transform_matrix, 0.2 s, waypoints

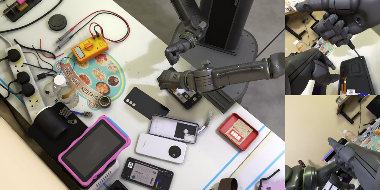R 427 -75 128, 92 39 7, 37 -91 16, 0, tips 59 78 67, 19 36 49, 5 34 44, -10 33 39, -23 30 41. L 455 -98 38, 0 -21 -98, 0 98 -21, 6, tips 12 -26 105, 13 -52 105, 5 -37 62, -8 -34 56, -18 -33 50. Base. Camera 1045 67 1380, -36 -16 -92, -34 94 -3
right matrix: -0.129 0.371 0.920 0.427 0.119 -0.915 0.386 -0.075 0.984 0.159 0.074 0.128; gripper: 0.000; thumb: 0.059 0.078 0.067; index: 0.019 0.036 0.049; middle: 0.005 0.034 0.044; ring: -0.010 0.033 0.039; little: -0.023 0.030 0.041
left matrix: -1.000 0.000 -0.003 0.455 0.000 0.979 -0.206 -0.098 0.003 -0.206 -0.979 0.038; gripper: 0.006; thumb: 0.012 -0.026 0.105; index: 0.013 -0.052 0.105; middle: 0.005 -0.037 0.062; ring: -0.008 -0.034 0.056; little: -0.018 -0.033 0.050
base: 0.000 0.000 0.000

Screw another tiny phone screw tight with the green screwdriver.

right matrix: -0.079 -0.043 0.996 0.433 0.155 -0.987 -0.031 -0.097 0.985 0.152 0.085 0.124; thumb: 0.054 0.081 0.067; index: 0.019 0.037 0.047; middle: 0.004 0.038 0.044; ring: -0.010 0.035 0.039; little: -0.024 0.031 0.040
left matrix: -1.000 0.000 -0.004 0.455 0.001 0.979 -0.205 -0.098 0.004 -0.205 -0.979 0.038; thumb: 0.012 -0.026 0.104; index: 0.013 -0.053 0.105; middle: 0.005 -0.037 0.063
